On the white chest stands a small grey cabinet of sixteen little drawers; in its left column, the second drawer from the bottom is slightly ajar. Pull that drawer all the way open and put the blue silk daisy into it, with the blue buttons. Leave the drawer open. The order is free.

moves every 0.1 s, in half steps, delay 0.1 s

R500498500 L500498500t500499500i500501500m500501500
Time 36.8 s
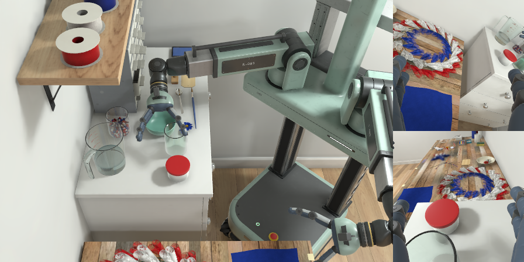C549 R478740458509532406400506492126t500425646i512574647m488574647e497719521 L571738365408537510493459591126t500575645i512426647m488426647e632715383

R502496514 L489496509502500500500t500497501i500502501m500502501
R502490536500502502500 L470494524506502501500t500496501i500503501m500503501
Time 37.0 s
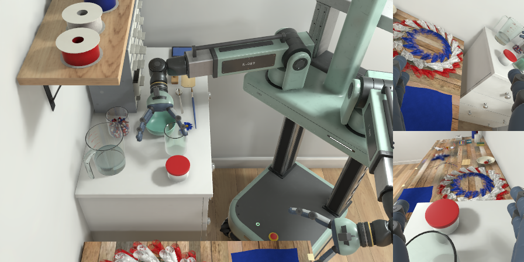C549 R478740458509532406400506492126t500425646i512574647m488574647e497719521 L571738365408537510493459591126t500574646i512427647m488427647e632715384

R504480568500504504500 L443490545510502501500t500495500i500505500m500505500
R507474596501504506500 L421486565514504502500
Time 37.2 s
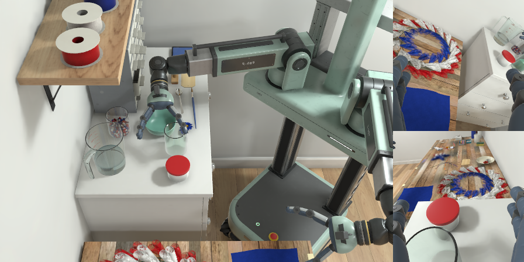C549 R478738465507532406400504494126t500425646i512574647m488574647e498718524 L566737369408537512494456590122t500570646i512431647m488431647e629715385

R507468618501506508500 L407482581516504502500t500497499i500503499m500503499
R511466628501508510500 L400482592518504502500t500497499i500503499m500503499
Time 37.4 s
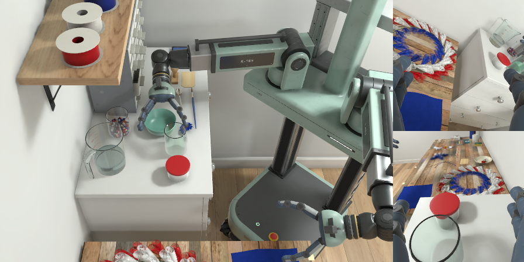C549 R479736474505533406400502495126t500425646i512574647m488574647e500716532 L558736376408536515495452587119t500568646i512432647m488432647e624715389

R511466632501508512500 L398482596518502502500i500504500m500504500
R511464632502510514500 L398482598520502502500t500497500i500505500m500505500
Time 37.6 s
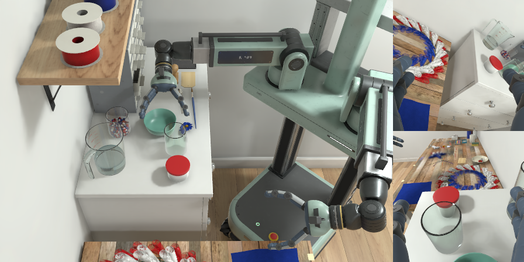C549 R480733485502533406400499498126t500425646i512574647m488574647e503714540 L549734384408534517496447585114t500566645i512435647m488435647e617714395

R511464632502510514500 L401482600521502504500t500497500i500505500m500505500
R511464632502512516500 L403482604521502504500t500495500i500505500m500505500
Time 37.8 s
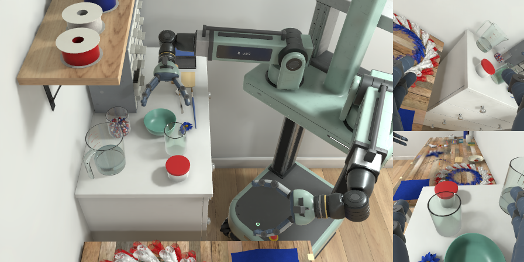C549 R480730496497534406400495501126t500425646i512574647m488574647e506712548 L541733392408533520497442582109t500564645i512438647m488438647e611714401

R509464632502514516500 L405482605521502504500t500492500i500505500m500505500
R509466634502514518500 L410482607521502504500t500496500i500505500m500505500
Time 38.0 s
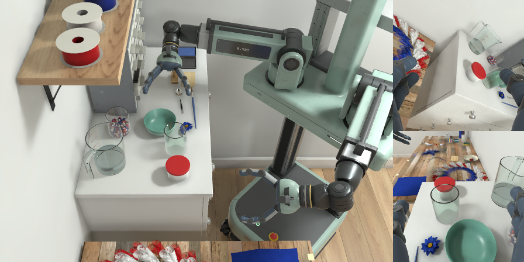C549 R481728507491534406401490505126t500425646i512574647m488574647e510709557 L533732401407531522498438578101t500560645i512441647m488441647e605714407

R509464632502516520500 L412482609521502504500t500493500i500505500m500505500
R509464632502518520500 L414482608523500503500t500498500i500505500m500505500
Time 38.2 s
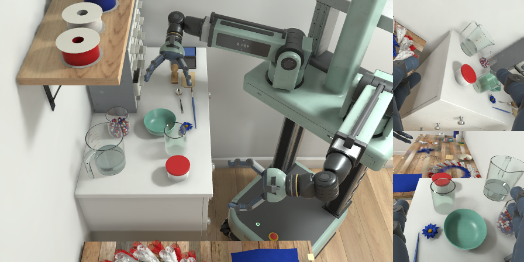C549 R481726515487534407401486508126t500425646i512574647m488574647e513707565 L528731408407529524499434575098t500558646i512443647m488443647e600713413

R509464632504520520500 L414482610522500501500t500492500i500505500m500505500
R509464632504520522500 L416484612522500501500t500498500i500505500m500505500
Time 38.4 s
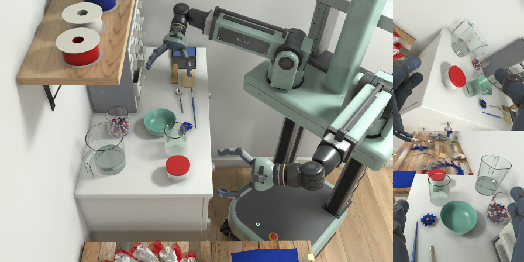C549 R482722529478534408404479515126t500425646i512574647m488574647e517705573 L519729419407527526499428570090t500554646i512447647m488447647e595713419

R507464630506522521500 L419486616525498503500t500492500i500505500m500505500
R508464626506524521500 L421486618525498503500t500498500i500505500m500505500
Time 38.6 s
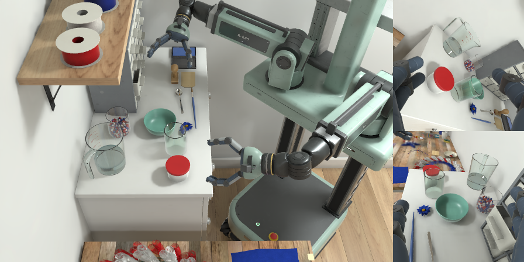C549 R482720537472534410405474519126t500425646i512574647m488574647e521703580 L514728426407525527499425566086t500552646i512449647m488449647e589713426

R507466614504522520500 L425488619527498503500t500492500i500505500m500505500
R507470596504520516500 L427488619526498501500t500493500i500505500m500505500
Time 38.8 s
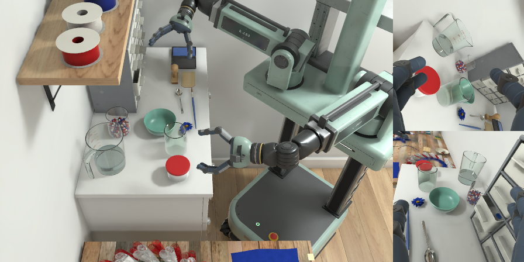C549 R483717548464533413409468525126t500425646i512574647m488574647e525701587 L507727436407522528499421561081t500550646i512452647m488452647e585714433

R506480566503514512500 L429492621526496501500t500492500i500505500m500505500
L429494623526494501500t500494500i500505500m500505500
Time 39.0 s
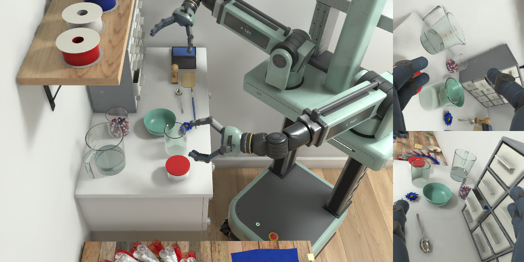C549 R483715555459532415411464529126t500425646i512574647m488574647e528700591 L501726446406520529499416555072t500544646i512455647m488455647e580714441

R501494512 L431498623528494501500t500494500i500505500m500505500
L434500624528494499500t500496500i500505500m500505500
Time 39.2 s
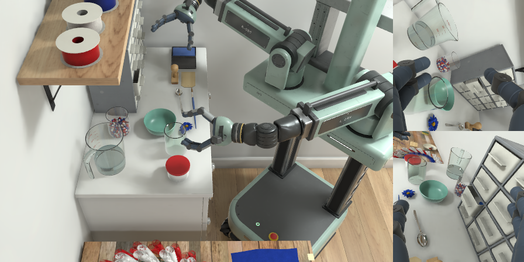C549 R483715556457532416412463530126t500425646i512574647m488574647e528700592 L494726459406517528498411546065t500540646i512458647m488458647e576715449

L438504624528492499500t500496500i500505500m500505500
L440508628528492499500t500495500i500506500m500506500
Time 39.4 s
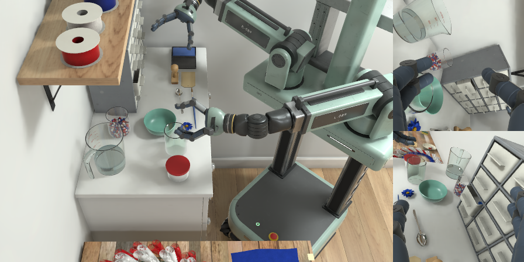C549 R483715556457532416412463530126t500425646i512574647m488574647e528700592 L489726469405516528496408539060t500538646i512461647m488461647e572716457

L442514627528490499500t500495500i500505500m500505500
L444520629528490499500t500495500i500506500m500506500
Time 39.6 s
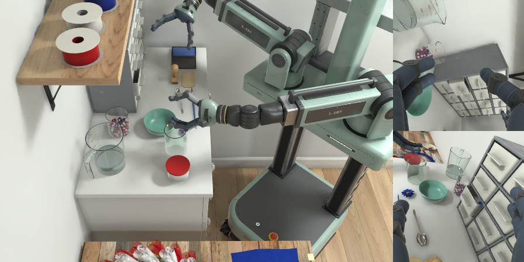C549 R483715556457532416412463530126t500425646i512574647m488574647e528700592 L485727477405514527495406533055t500535646i512464647m488464647e568718465

L446524629528488497500t500495500i500505500m500505500
L450532628526488497500t500495500i500506500m500506500
